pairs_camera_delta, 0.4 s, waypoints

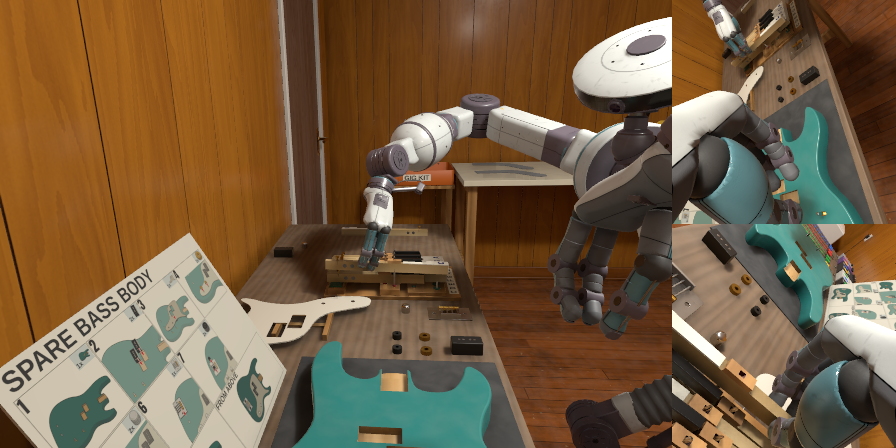R 76 86 1127, -27 92 27, -11 25 -96, 7, tips 21 44 153, 34 71 154, 9 71 155. L 265 88 476, -25 97 8, 21 13 -97, 20, tips 21 -38 153, 34 -78 154, 9 -78 155. Base. Camera 490, -4 -96 -28

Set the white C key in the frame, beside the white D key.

R: position x=+1 y=+16 z=+5 rotation rx=+0.0 ry=+0.0 rz=-0.1 grip=-7 thumb thumb_x=+2 thumb_y=+14 thumb_z=-5 index index_x=-1 index_y=-7 index_z=-3 middle middle_x=-1 middle_y=-7 middle_z=-3 | L: position x=+0 y=+0 z=+1 grip=+1 thumb thumb_x=+0 thumb_y=+0 thumb_z=+0 index index_x=+0 index_y=+0 index_z=+0 middle middle_x=+0 middle_y=+0 middle_z=+0 | base forward=+0 left=+0 turn_left=+0.0
